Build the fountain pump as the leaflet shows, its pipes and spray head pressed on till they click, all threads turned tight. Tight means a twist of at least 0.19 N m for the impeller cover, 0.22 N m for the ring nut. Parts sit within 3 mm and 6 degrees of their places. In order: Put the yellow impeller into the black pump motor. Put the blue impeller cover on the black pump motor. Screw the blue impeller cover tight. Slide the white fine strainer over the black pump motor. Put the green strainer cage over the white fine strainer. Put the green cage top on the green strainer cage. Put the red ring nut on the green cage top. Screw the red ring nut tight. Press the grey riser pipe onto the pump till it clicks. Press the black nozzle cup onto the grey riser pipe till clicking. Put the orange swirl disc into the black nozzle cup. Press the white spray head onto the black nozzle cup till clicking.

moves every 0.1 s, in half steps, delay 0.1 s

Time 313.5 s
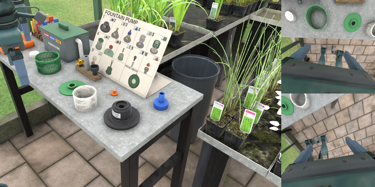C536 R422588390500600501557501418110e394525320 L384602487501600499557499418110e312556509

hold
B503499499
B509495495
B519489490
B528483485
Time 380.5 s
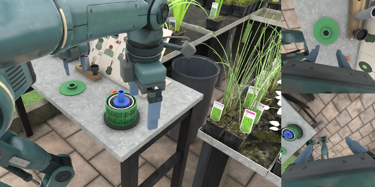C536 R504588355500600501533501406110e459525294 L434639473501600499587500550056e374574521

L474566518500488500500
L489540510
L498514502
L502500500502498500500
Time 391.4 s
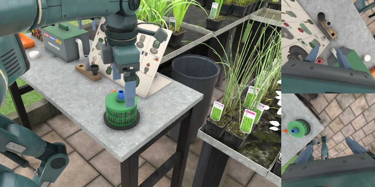C536 R493588372500600501532501405110e446525312 L439612536499595470400501507058e367569539

L506510596494484501500
L531518588494488501500e564484499
L552526577494492499500
L553538561498494498500
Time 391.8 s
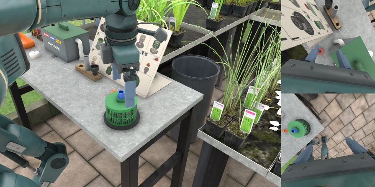C536 R493588372500600501532501405110e446525312 L444615558502593463400501495058e378568539

L543554542498496500500
L526564527
L514568510
L505564503
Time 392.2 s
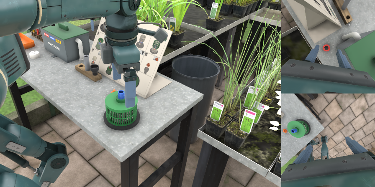C536 R493588372500600501532501405110e446525312 L450627564503592462400500493058e390571537

L502554500
L502530500
L500510500
L500500500
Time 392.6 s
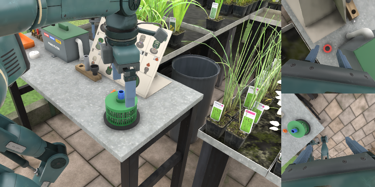C536 R493588372500600501532501405110e446525312 L450636564503593462400501494058e391575537

hold
L500502500
L498520500500510500500
L494542501500520500500
L494554501500520500500
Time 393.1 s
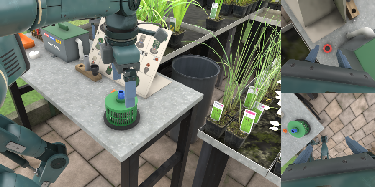C536 R493588372500600501532501405110e446525312 L450638565502593463400501496058e392576537

L496554501500514500500
L498552500500508500500
L498550500
L500544500
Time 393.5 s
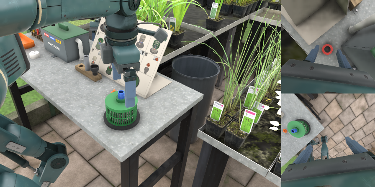C536 R493588372500600501532501405110e446525312 L449651565498593462400501508058e397583535

L500536500
L500520500
hold
hold
